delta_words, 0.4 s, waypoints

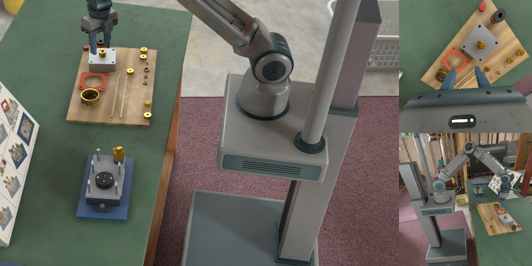R -224 1159 1616, 0 100 -1, 67 1 74, 45. Base. Camera 1286, 5 68 73, 100 -8 0

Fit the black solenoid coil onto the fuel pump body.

R left 20 down 51 away 157 ccw 4 B500500500
